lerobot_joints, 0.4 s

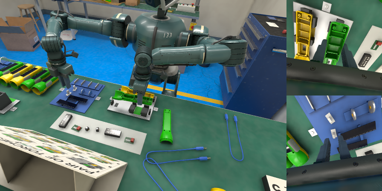R joints 115 72 -111 109 -82 90 -135, 412 -361 70, 0 0 -100, 17 99 0, 20. L joints 111 18 -102 101 -71 81 -7, 404 18 89, 0 1 -100, 100 6 0, 35. Torso joints 258. Base. Camera 894 137 571, -72 -16 -67, -27 96 6
{"right_j1.pos": 115.2, "right_j2.pos": 71.8, "right_j3.pos": -111.4, "right_j4.pos": 108.6, "right_j5.pos": -82.0, "right_j6.pos": 90.4, "right_j7.pos": -134.9, "right_grip.pos": 18, "left_j1.pos": 111.3, "left_j2.pos": 18.1, "left_j3.pos": -102.5, "left_j4.pos": 101.4, "left_j5.pos": -71.1, "left_j6.pos": 81.2, "left_j7.pos": -6.9, "left_grip.pos": 32, "t1.pos": 257.8, "forward.pos": 0.0, "left.pos": 0.0, "turn_left.pos": 0.0}

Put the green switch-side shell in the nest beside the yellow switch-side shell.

{"right_j1.pos": 115.2, "right_j2.pos": 71.9, "right_j3.pos": -111.4, "right_j4.pos": 108.6, "right_j5.pos": -82.0, "right_j6.pos": 90.3, "right_j7.pos": -134.9, "right_grip.pos": 18, "left_j1.pos": 108.6, "left_j2.pos": 16.5, "left_j3.pos": -103.5, "left_j4.pos": 100.5, "left_j5.pos": -73.8, "left_j6.pos": 79.1, "left_j7.pos": -9.6, "left_grip.pos": 29, "t1.pos": 257.8, "forward.pos": 0.0, "left.pos": 0.0, "turn_left.pos": 0.0}
